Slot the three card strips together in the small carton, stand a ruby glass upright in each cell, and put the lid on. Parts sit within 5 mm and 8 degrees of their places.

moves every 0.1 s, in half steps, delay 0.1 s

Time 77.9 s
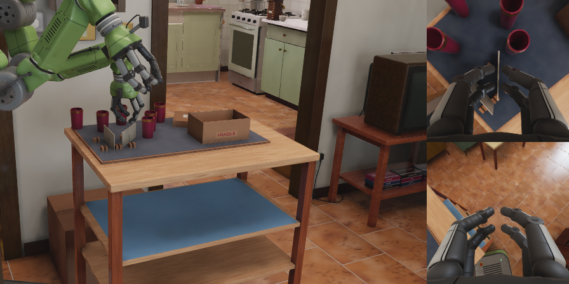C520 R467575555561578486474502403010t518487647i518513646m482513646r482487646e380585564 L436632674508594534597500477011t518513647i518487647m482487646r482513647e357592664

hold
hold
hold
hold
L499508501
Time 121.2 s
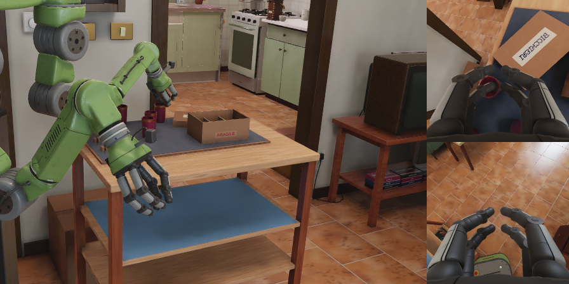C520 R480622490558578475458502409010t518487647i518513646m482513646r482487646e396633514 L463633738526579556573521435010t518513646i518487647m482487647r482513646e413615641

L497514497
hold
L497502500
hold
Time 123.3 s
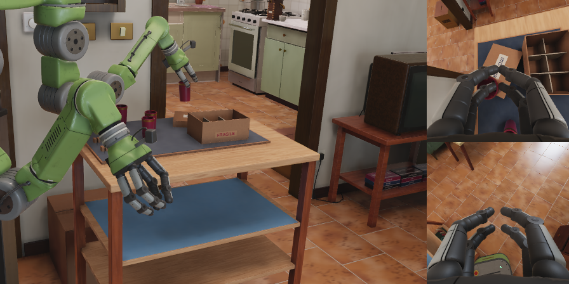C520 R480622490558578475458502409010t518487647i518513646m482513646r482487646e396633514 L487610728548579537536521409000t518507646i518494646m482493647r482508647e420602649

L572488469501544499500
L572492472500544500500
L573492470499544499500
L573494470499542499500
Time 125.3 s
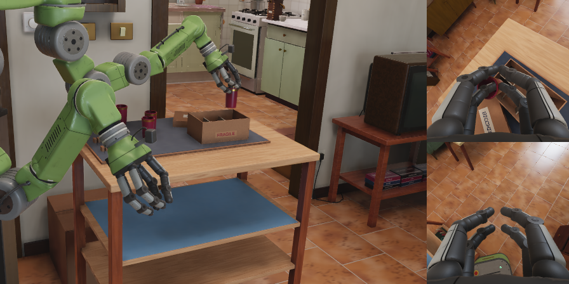C520 R480622490558578475458502409010t518487647i518513646m482513646r482487646e395633514 L525610713561579494464521409000t518507646i518494646m482493647r482508647e439588662

L499542499
L499554499
L499558499
L499556499
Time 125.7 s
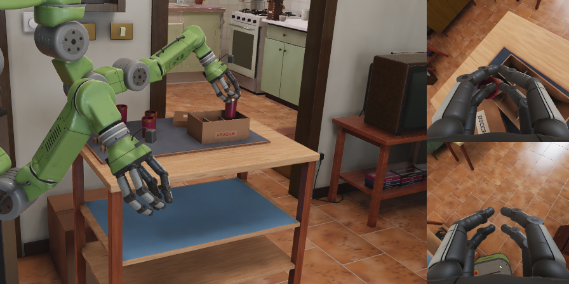C520 R480622490558578475458502409010t518487647i518513646m482513646r482487646e395633514 L525621713561579494465520409000t518507646i518494646m482493647r482508647e438593661

L497550497
L496542499
L496530499
L497518497
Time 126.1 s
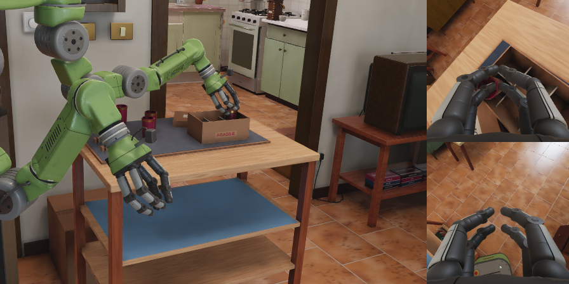C520 R480622490558578475458502409010t518487647i518513646m482513646r482487646e395633514 L525632713561579494465520409000t518507646i518494646m482493647r482508647e437598660

L497506494
L494504492
L494504492
L496502493
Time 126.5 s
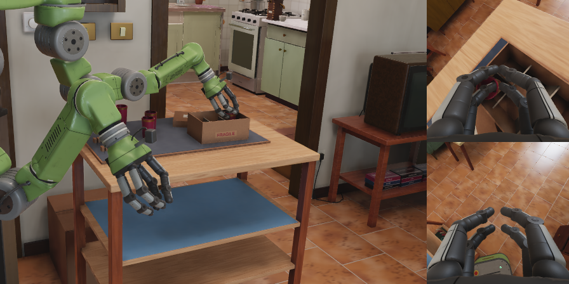C520 R480622490558578475458502409010t518487647i518513646m482513646r482487646e395633514 L524634712561579494465520409000t518507646i518494646m482493647r482508647e437600659

L496500496
L497500497
hold
hold
hold
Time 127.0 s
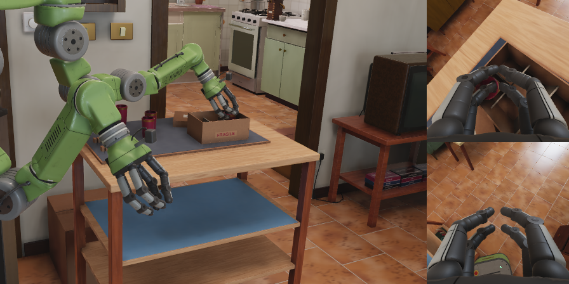C520 R480622490558578475458502409010t518487647i518513646m482513646r482487646e395633514 L524635711561579494465521409000t518507646i518494646m482493647r482508647e436601658

hold
Lt500500499i500501499m500503498r500498498
Lt500503500i500496500m500498499r500502499
Lt500505501i500493501m500494500r500504500
Lr500504501
Lt500503501m500495501
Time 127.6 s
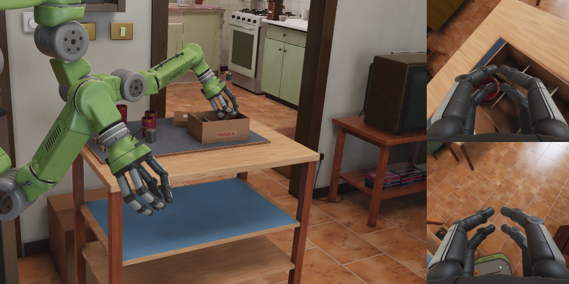C520 R480622490558578475458502409010t518487647i518513646m482513646r482487646e395633514 L524635711561579494465520409003t518510646i518491646m482491646r482510646e436601658

Lm500498500
L497484497r500501500
L494472497
L477470498500492500500
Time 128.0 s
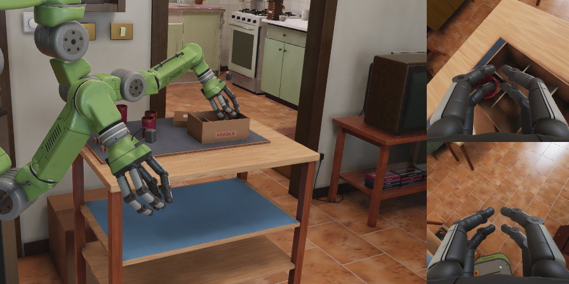C520 R480622490558578475458502409010t518487647i518513646m482513646r482487646e395633514 L524634711561579494465520409010t518513647i518487647m482487647r482513647e436601658

L456472494500480500500
L433476491500470500500
L418482490500464500500
L411488489500462500500
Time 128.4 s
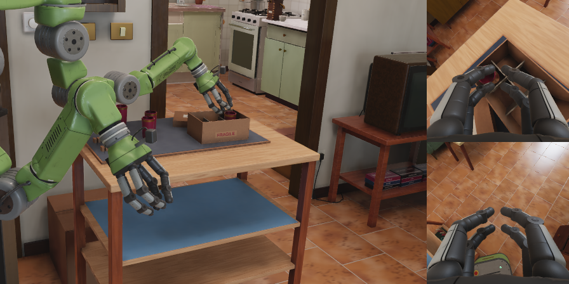C520 R480622490558578475458502409010t518487647i518513646m482513646r482487646e395633514 L516629711561579503478521405010t518513647i518487647m482487647r482513647e430603653

L411490489500460500500
L411492489500460500500
L411496489499460501500
L412496490499460501500
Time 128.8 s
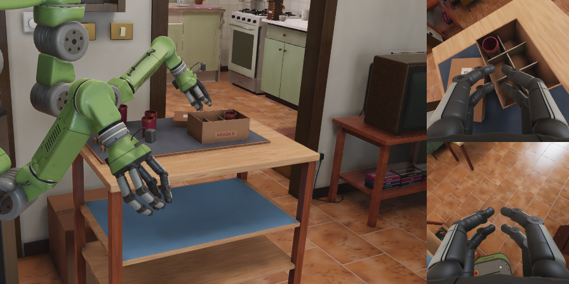C520 R480622490558578475458502409010t518487647i518513646m482513646r482487646e395633514 L496626709558578521507521402010t518513647i518487647m482487647r482513647e417609640

L412496490501460501500
L411496489501458501500
L409498490499458501500
L412498490499460501500
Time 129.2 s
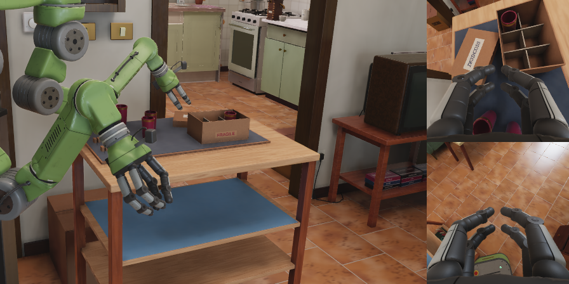C520 R480622490558578475458502409010t518487647i518513646m482513646r482487646e396633514 L477626707549578538536521409010t518513647i518487647m482487647r482513647e407612628

L414498492499460501500
L411498492500458500500
L411500492500458500500
L411500492499460501500
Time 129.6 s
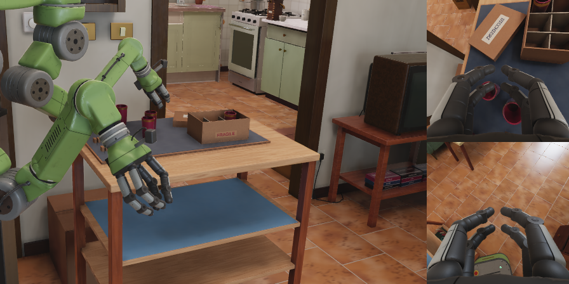C520 R480622490558578475458502409010t518487647i518513646m482513646r482487646e396633514 L458625706536579550562520424010t518513647i518487647m482487647r482513647e400613617

L412500493500460503500
L412500493501458501500
L414502492500458500500
L415502493499460501500
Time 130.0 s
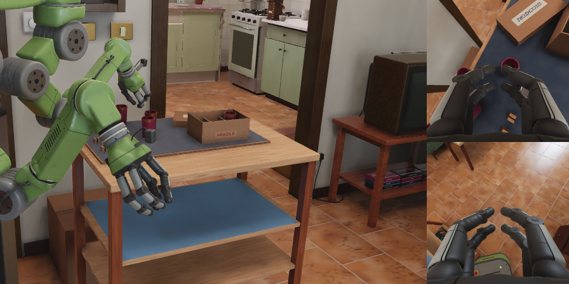C520 R480622490558578475458502409010t518487647i518513646m482513646r482487646e396633514 L438625704519579559582520446010t518513647i518487647m482487647r482513647e395613608

L418504493499462501500
L425506494500466503500
L438508495500470503500
L459512497500480500500
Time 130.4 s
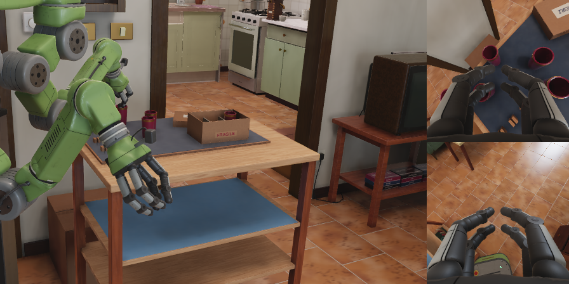C520 R480622490558578475458502409010t518487647i518513646m482513646r482487646e396633514 L420626703502579561593521471010t518513647i518487647m482487647r482513647e393612602

L477514498500490500500
L490510499
L496506501
hold
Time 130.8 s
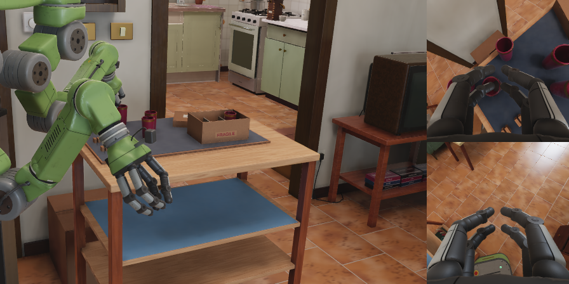C520 R480622490558578475458502409010t518487647i518513646m482513646r482487646e396633514 L414628702496579561596521480010t518513647i518487647m482487647r482513647e392613599

hold
L500500500
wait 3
L499500501
L500502503
hold
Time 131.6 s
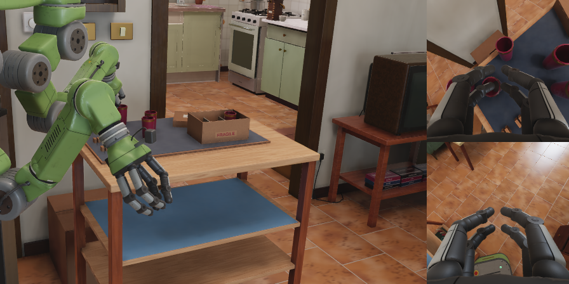C520 R480622490558578475458502409010t518487647i518513646m482513646r482487646e396633514 L415629702496579561596521480010t518513647i518487647m482487647r482513647e392613600

hold
hold
L499506499
L499514499500498500500e499512499
Re503500500 L499520499e499520499
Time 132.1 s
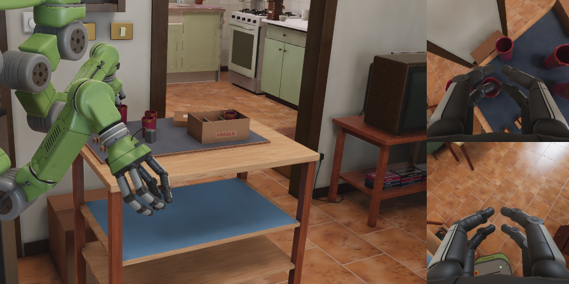C520 R480622490558578475458502409010t518487647i518513646m482513646r482487646e396633514 L415630703496579561596521480010t518513647i518487647m482487647r482513647e392613600

L499520499
L497518500
L497516500
hold
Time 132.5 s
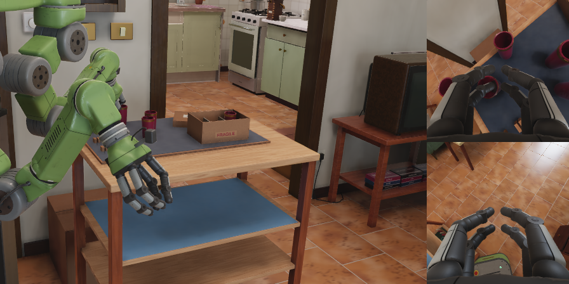C520 R480622490558578475458502409010t518487647i518513646m482513646r482487646e396633514 L415634702495579561596521481010t518513647i518487647m482487647r482513647e392616599

L499502499
hold
hold
L499500501t500497500i500503500m500503500r500497500
Lt500495500i500506500m500505500r500495500
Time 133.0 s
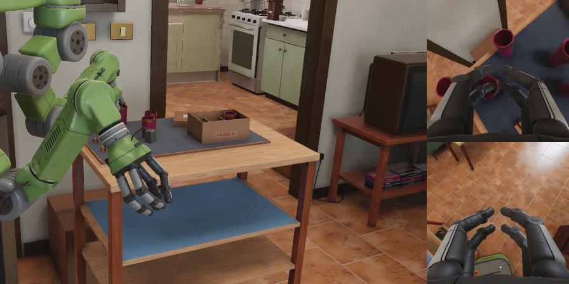C520 R480622490558578475458502409010t518487647i518513646m482513646r482487646e396633514 L415635702495579561596521481010t518513647i518487647m482487647r482513647e392616598

Lt500494500m500505500r500495500
Lt500494500i500506500m500505500r500495500
L499498499m500505500r500495500
L500484500t500497499i500505498m500505498r500495498
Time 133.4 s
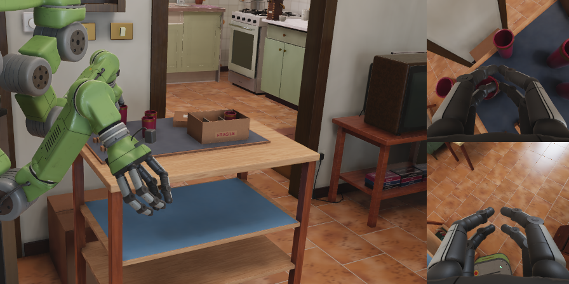C520 R480622490558578475458502409010t518487647i518513646m482513646r482487646e396633514 L415635702495579561596521481000t518506647i518493647m482491647r482508647e392617599

L503466500t500496497i500507496m500507496r500493496
L516440501t500497498i500505497m500505497r500495497
L533422501500502500500
L557422502500504500500
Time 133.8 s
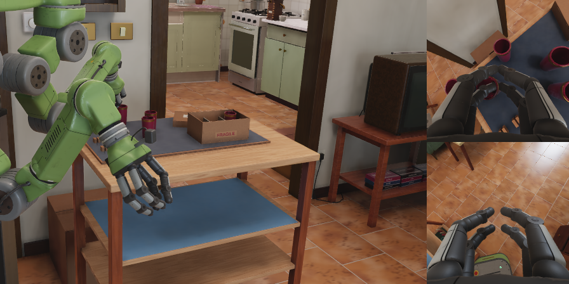C520 R480622490558578475458502409010t518487647i518513646m482513646r482487646e396633514 L417626702495579561596521481000t518506646i518494647m482492647r482508647e392614601

L578434503500506500500
L593448504500506500500
L601460505500506500500
L605472504499506499500
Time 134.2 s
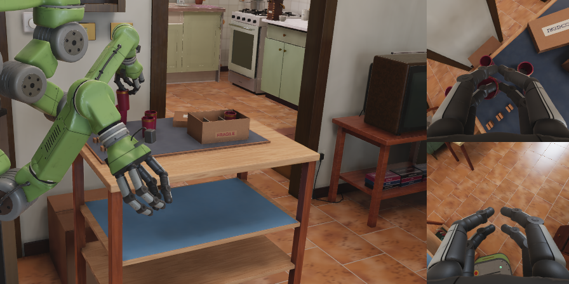C520 R480622490558578475458503409010t518487647i518513646m482513646r482487646e396633514 L432614703497579562595522477000t518506647i518494647m482492647r482508647e399611615

L606478502500506497500t500498499
L606484502501508499500
L606488502501508499500i500504498
L608492504500508497500
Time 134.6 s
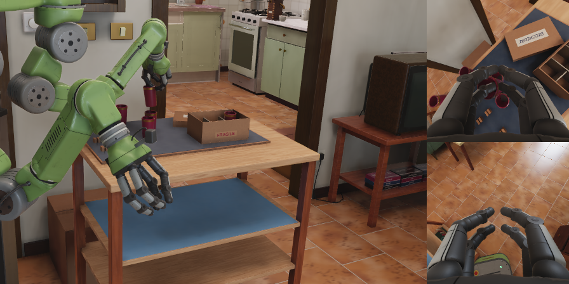C520 R480622490558578475458502409010t518487647i518513646m482513646r482487646e396633514 L459609704500579562594522473000t518507647i518494646m482492647r482508647e411608626

L606494505500508497500
L605498504501508499500
L603498502501508499500
L598500502500508497500
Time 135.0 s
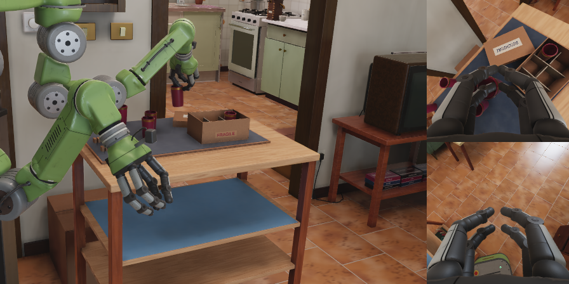C520 R480622490558578475458502409010t518487647i518513646m482513646r482487646e396633514 L484608705503579561592522468000t518507647i518494646m482492647r482508647e425602632

L586502503500506497500
L557508502
L527512501501504499500
L507512501
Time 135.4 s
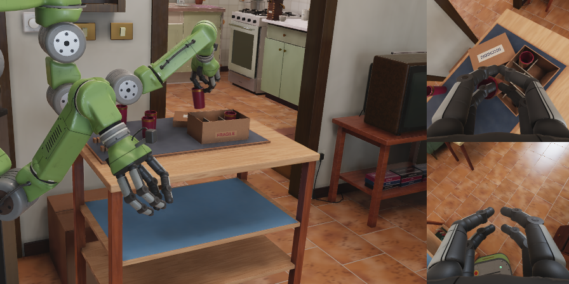C520 R480622490558578475458502409010t518487647i518513646m482513646r482487646e396633514 L500609705505579561591521465000t518507647i518494646m482492647r482508647e437597635

hold
hold
L497500500
hold
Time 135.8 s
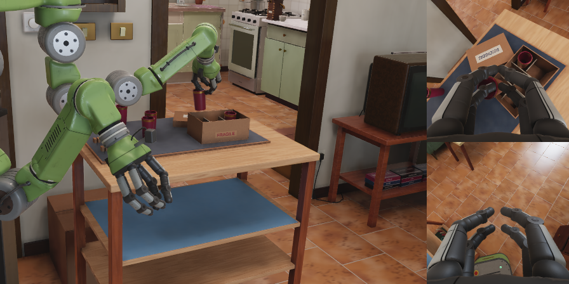C520 R480622490558578475458502409010t518487647i518513646m482513646r482487646e396633514 L501610705506579561591521464000t518507647i518494646m482492647r482508647e437598635

hold
hold
hold
L496496496
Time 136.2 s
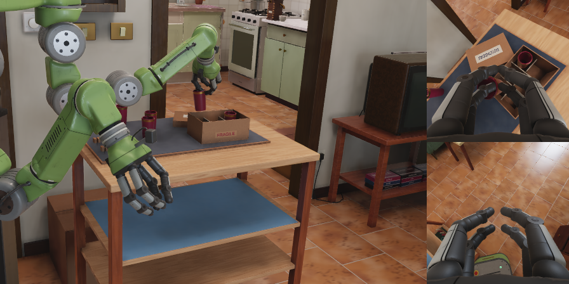C520 R480622490558578475458502409010t518487647i518513646m482513646r482487646e396633514 L501610706506579561591521464000t518507647i518494646m482492647r482508647e437598635

L496494496
hold
hold
Lt500498498
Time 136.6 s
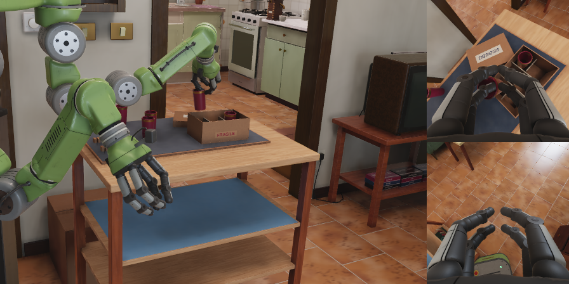C520 R480622490558578475458502409010t518487647i518513646m482513646r482487646e396633514 L500610705506579561591521464000t518507647i518494646m482492647r482508647e437598635

Li500503498
hold
Lt500498499
hold
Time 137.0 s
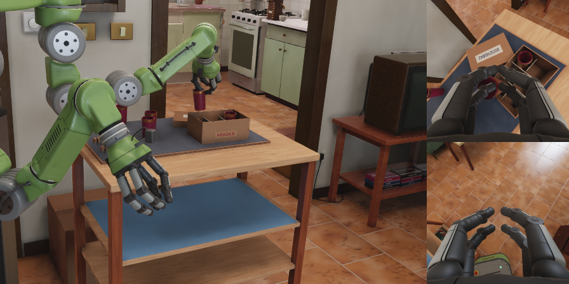C520 R480622490558578475458502409010t518487647i518513646m482513646r482487646e396633514 L500610705506579561591521464000t518507646i518494646m482492647r482508647e437598635

hold
hold
hold
L497510500
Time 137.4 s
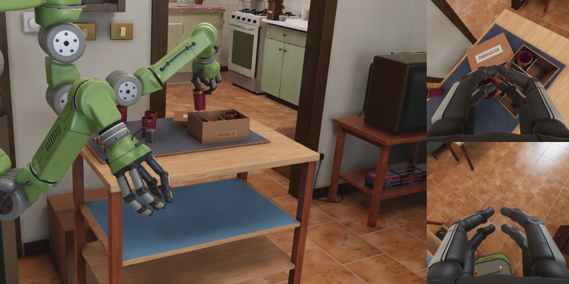C520 R480622490558578475458502409010t518487647i518513646m482513646r482487646e396633514 L500610705506579561591521464000t518507646i518494646m482492647r482508647e437598635

L497524500
L497542500
L499554499
L499558499
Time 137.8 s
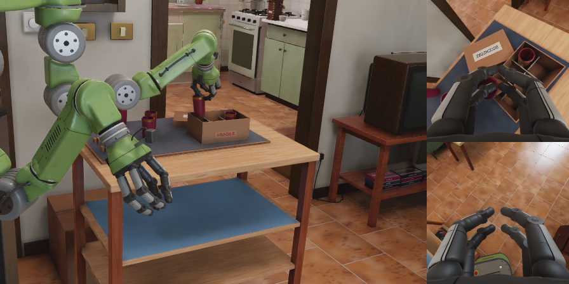C520 R480622490558578475458502409010t518487647i518513646m482513646r482487646e396633514 L500616706506579561591521464000t518507646i518494646m482492647r482508647e436601634

L499556499
L497552497
L497542497500500500500i500504499
L497530497
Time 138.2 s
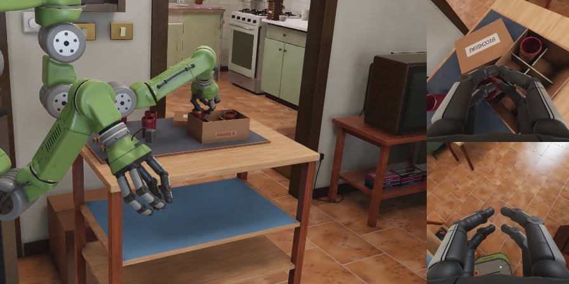C520 R480622490558578475458502409010t518487647i518513646m482513646r482487646e396633514 L500630705506579561591521464000t518507646i518494646m482492647r482508647e433606633

L499518499
L501508499
L504504496
L506504494
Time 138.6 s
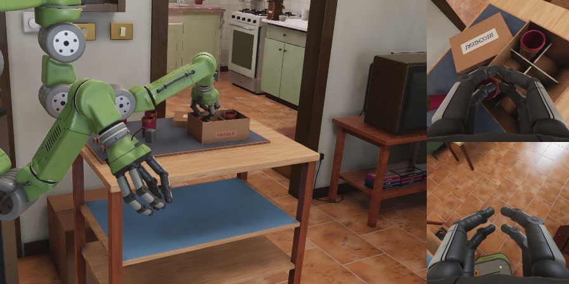C520 R480622490558578475458502409010t518487647i518513646m482513646r482487646e396633514 L501634705506579561591521464000t518507646i518494646m482492647r482508647e432608632

L504504496
hold
hold
hold
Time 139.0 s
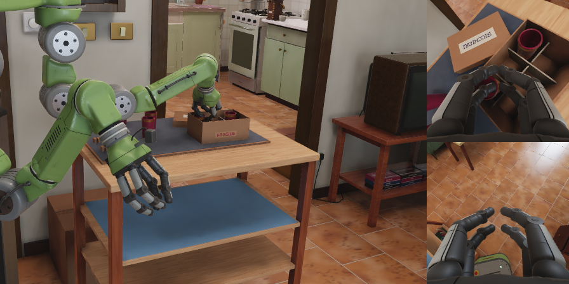C520 R480622490558578475458502409010t518487647i518513646m482513646r482487646e396633514 L502635705506579561591521464000t518507646i518494646m482492646r482507646e433608632

hold
hold
L500502500
hold
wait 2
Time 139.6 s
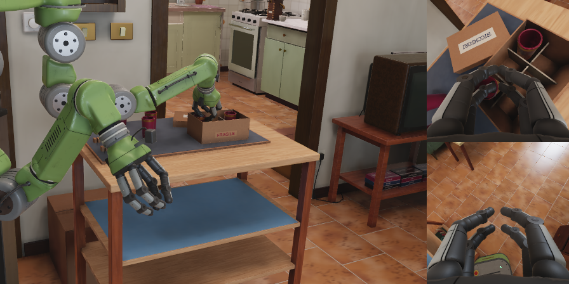C520 R480622490558578475458502409010t518487647i518513646m482513646r482487646e396633514 L502635705506579561591521464000t518507646i518494646m482492646r482507646e433608632

hold
Li500502499m500504499r500497499
Lt500502500i500498499m500500499r500500499
Lt500506500i500494500m500496500r500504500
Lt500506501i500493501m500495501r500505501
Lm500496501r500505501
Lm500498500
L497488500i500499500
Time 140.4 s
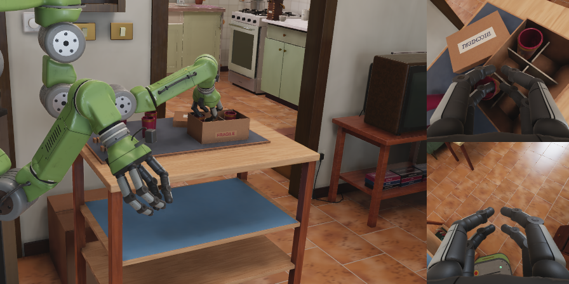C520 R480622490558578475458502409010t518487647i518513646m482513646r482487646e396633514 L502635705506579561591521464008t518512646i518488646m482488647r482511647e433609632

L497476500
L482466499500496500500
L455462501500492500500
L426466501500488500500
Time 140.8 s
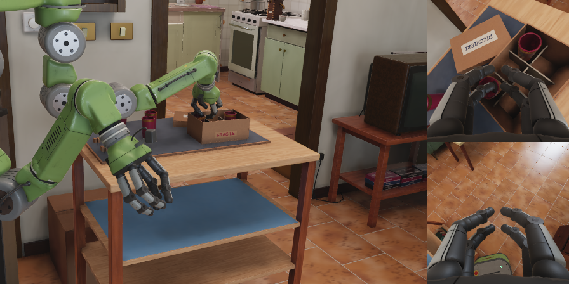C520 R480622490558578475458502409010t518487647i518513646m482513646r482487646e396633514 L501631705505579561591521465011t518513647i518487647m482487646r482513647e433607633

L407476502500484500500
L394486503500480500500e450518485
Re504500499 L391494503500480500500e452528487
L393498505499480501500
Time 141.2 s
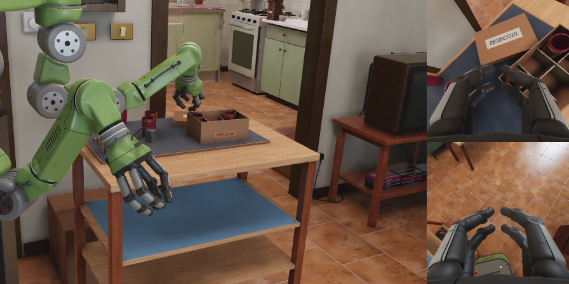C520 R480622490558578475458502409010t518487647i518513646m482513646r482487646e396633514 L482626706499579562595520475011t518513647i518487647m482487646r482514647e423609630

L393498505499480501500
L390500505500480503500
L388500503500480503500
L391500503500478500500
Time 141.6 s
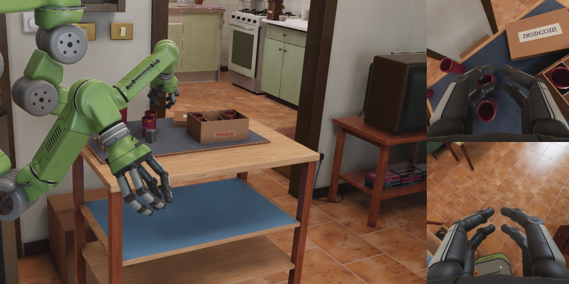C520 R480622490558578475458502409010t518487647i518513646m482513646r482487646e396633514 L458626707490579561597520489011t518513647i518487647m482487646r482514647e412612626

L391500503500478500500
L391500503500480503500
L393500505500480503500
L391500506500480500500
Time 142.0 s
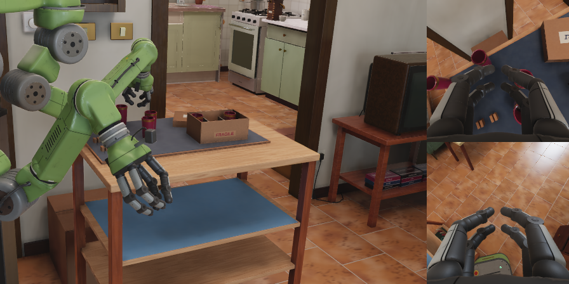C520 R480622490558578475458502409010t518487647i518513646m482513646r482487646e396633514 L435626707481579558598520503011t518513647i518487647m482487646r482514647e403614620

L390500505500480500500
L391500503500480503500
L393500505500480503500
L395502505500480500500
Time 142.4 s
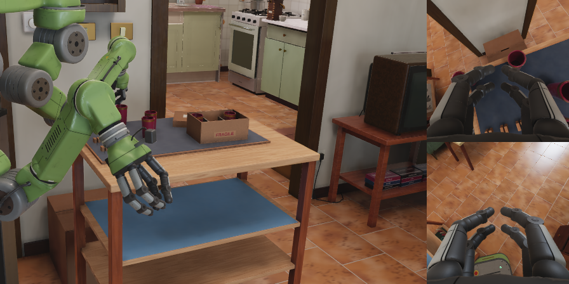C520 R480622490558578475458502409010t518487647i518513646m482513646r482487646e396633514 L411625708473579555596520517011t518513647i518487647m482487646r482514647e398615615

L404504505500482500500
L425508503500486503500
L456514502501492501500
L480516500
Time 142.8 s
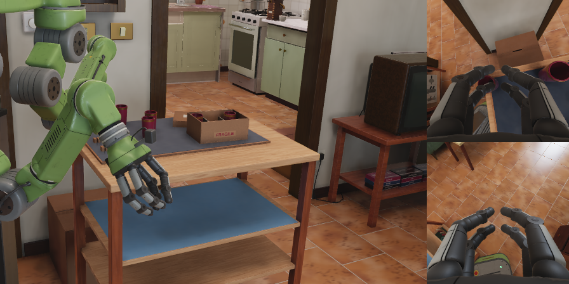C520 R480622490558578475458502409010t518487647i518513646m482513646r482487646e396633514 L391627709467579551593520529011t518513647i518487647m482487646r482514647e398616612

L493512499
hold
hold
L499500501
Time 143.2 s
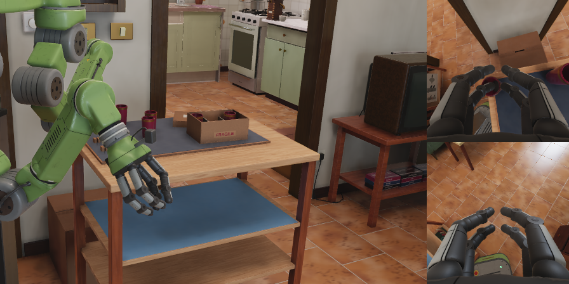C520 R480622490558578475458502409010t518487647i518513646m482513646r482487646e396633514 L389629709466579551593520531011t518513647i518487647m482487646r482514647e397617611

hold
hold
L500508500499498501500
L499516501e500510503
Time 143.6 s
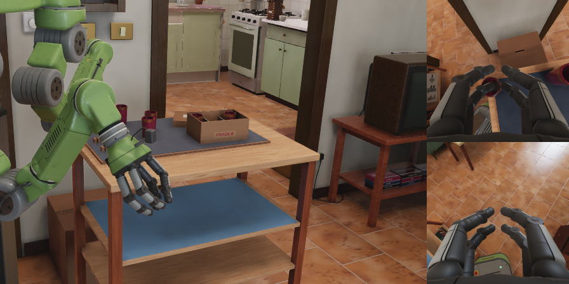C520 R480622490558578475458502409010t518487647i518513646m482513646r482487646e396633514 L389629709466579551593521531011t518513647i518487647m482487646r482514647e397617611

Re503500500 L497518500e501518501
Re500498500 L497518500e500518500
L499518499
L499516499
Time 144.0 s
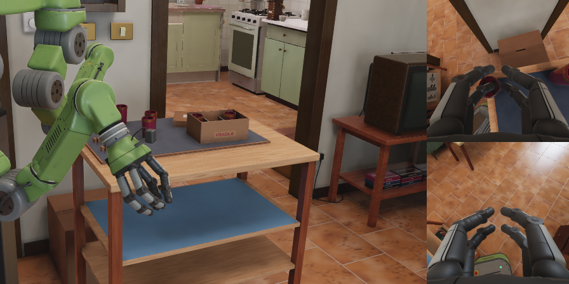C520 R480622490558578475458502409010t518487647i518513646m482513646r482487646e396633514 L389633709465579550593521531011t518513647i518487647m482487646r482514647e397620612

R497500500
L499502501
hold
hold
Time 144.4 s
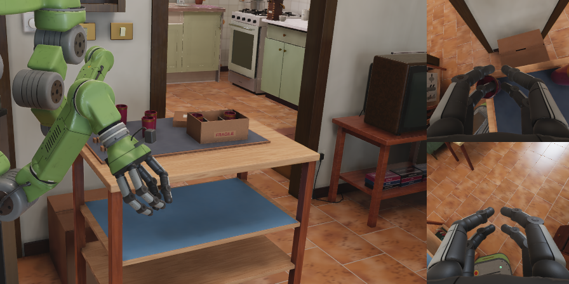C520 R480622490558578475458502409010t518487647i518513646m482513646r482487646e396633514 L389635709465579550593521531011t518513647i518487647m482487646r482514647e397621611

L499500499t500497500i500503500m500502500r500496500
Lt500495500i500505500m500505500r500494500
Lt500495500i500505500
Lt500495500i500505500m500505500r500494500
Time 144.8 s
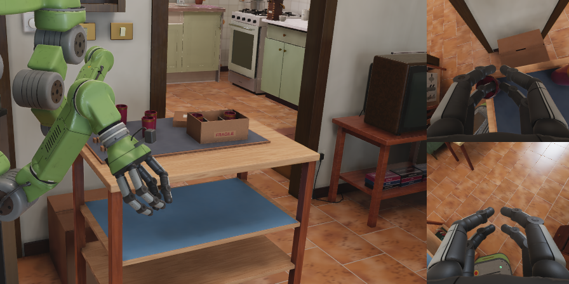C520 R480622490558578475458502409010t518487647i518513646m482513646r482487646e396633514 L389635709465579550593521531004t518510647i518490647m482490647r482510647e397621611

L500496500t500495500i500505500m500505500r500495500
L500484500t500498499i500503499m500504499r500495498
L499466501t500491494i500514492m500515492r500484491
L503438500t500489493i500517490m500519490r500481489
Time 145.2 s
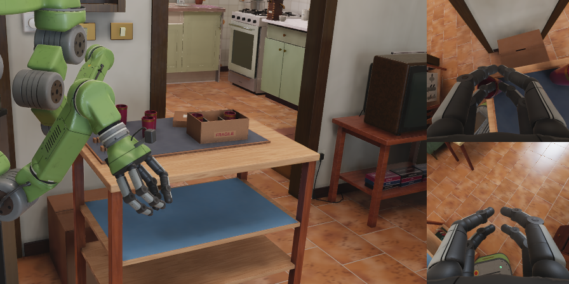C520 R480622490558578475458502409010t518487647i518513646m482513646r482487646e396633514 L389633709465579550593521531000t518506647i518493647m482491648r482507648e397620611

L510414498500502500500t500496498i500506497m500508496r500492496
L525404500500504500500t500499500i500502499m500504498r500496498
L544408501500508500500i500502499
L571434502500512500500t500499499i500502499
